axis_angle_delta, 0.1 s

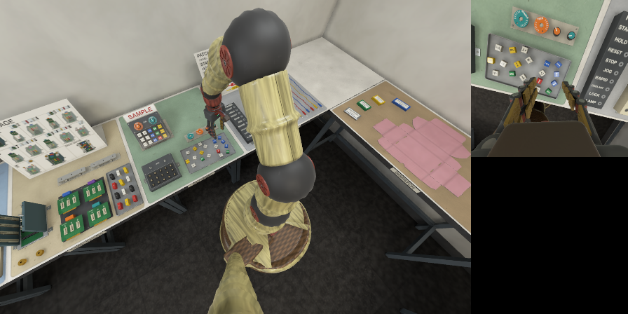R 505 -102 151, 0 1 -100, 18 -98 -1, 59. Camera 27 151 882, 35 -28 -89, -62 -79 0

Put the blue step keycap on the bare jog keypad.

position: -0.1 -0.5 -2.4; rotation: -0.19 -0.20 0.96 1.6; gripper: 2.6
